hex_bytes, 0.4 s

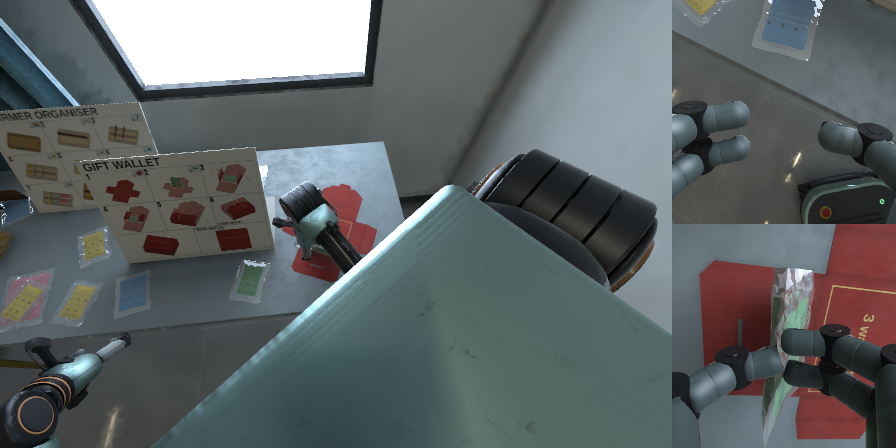R -69 704 344, -1 99 10, 11 -10 99, 0, tips 0 -8 128, 12 6 129, -12 6 131. L -467 614 68, -29 82 49, 86 0 51, 40, tips 0 29 130, 12 -28 131, -12 -28 131. Base. Camera 1548, 0 86 50, 100 0 0

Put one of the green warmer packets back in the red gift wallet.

8386D28C78C487D814FEC800800800800800800800800800800800800800800800AE9800800800800800800800800800800800800
